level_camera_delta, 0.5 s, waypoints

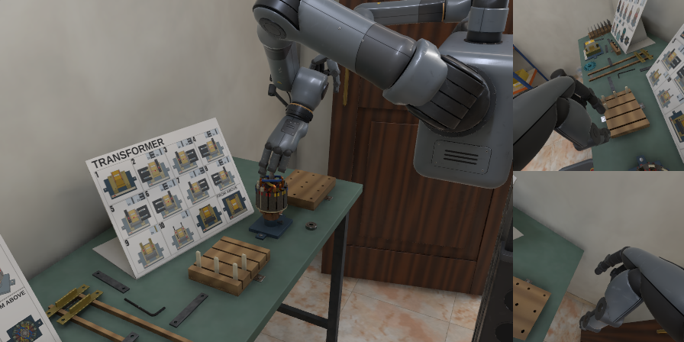R 209 388 1470, 0 100 0, -81 0 59, 50, tips 16 1 124, 28 91 126, 6 44 75, -13 40 66. L 30 474 1024, -23 96 13, 35 -4 93, 13, tips 17 -26 123, 25 -67 125, 6 -44 75, -13 -40 66. Base. Camera 704, 0 42 91, 100 0 0

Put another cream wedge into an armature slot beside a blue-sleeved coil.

R501500500500500500499t500500500i500500500m500500500r500500500 L460532394501458498501t500500501i500500500m500500500r500500500 B500500500
